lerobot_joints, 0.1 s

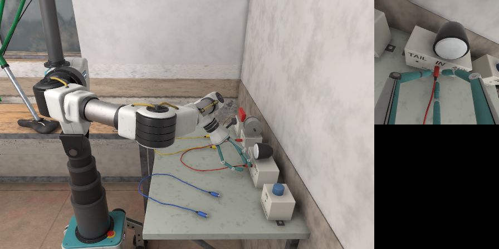R joints 93 38 -100 98 -134 76 -2, 704 -175 50, 64 -22 -74, -33 -95 0, 30, tips 0 -22 199, 18 11 199, -18 11 200. Torso joints 335. Base. Camera 384 -1026 696, 8 88 -47, 100 -9 1
{"j1.pos": 93.4, "j2.pos": 37.6, "j3.pos": -99.9, "j4.pos": 97.6, "j5.pos": -134.1, "j6.pos": 75.8, "j7.pos": -1.7, "grip.pos": 17, "thumb_x.pos": 0.0, "thumb_y.pos": -21.6, "thumb_z.pos": 199.1, "index_x.pos": 18.1, "index_y.pos": 10.7, "index_z.pos": 199.2, "middle_x.pos": -18.4, "middle_y.pos": 11.1, "middle_z.pos": 199.5, "t1.pos": 335.3, "forward.pos": 0.0, "left.pos": 0.0, "turn_left.pos": 0.0}

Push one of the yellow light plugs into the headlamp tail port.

{"j1.pos": 95.6, "j2.pos": 38.1, "j3.pos": -100.2, "j4.pos": 100.2, "j5.pos": -132.6, "j6.pos": 77.6, "j7.pos": -0.8, "grip.pos": 17, "thumb_x.pos": 0.0, "thumb_y.pos": -21.5, "thumb_z.pos": 199.1, "index_x.pos": 17.6, "index_y.pos": 11.2, "index_z.pos": 199.1, "middle_x.pos": -18.3, "middle_y.pos": 11.0, "middle_z.pos": 199.6, "t1.pos": 335.7, "forward.pos": 0.1, "left.pos": 0.1, "turn_left.pos": 0.0}
